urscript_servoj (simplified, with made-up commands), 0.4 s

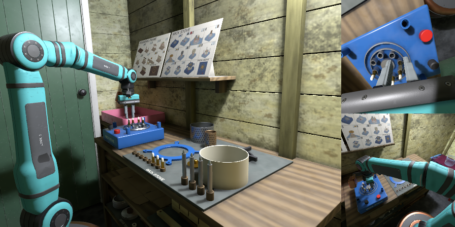R joints -28 -5 109 0 75 -52, 538 258 157, 0 0 -100, -98 18 0, 26. Camera 25 -885 391, 56 81 -18, 82 -58 -4
servoj([-0.4938, -0.0803, 1.9047, 0.0024, 1.3124, -0.9015])
rq_move(196)

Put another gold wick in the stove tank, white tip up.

servoj([-0.3124, -0.1850, 2.0275, 0.0008, 1.2968, -1.0824])
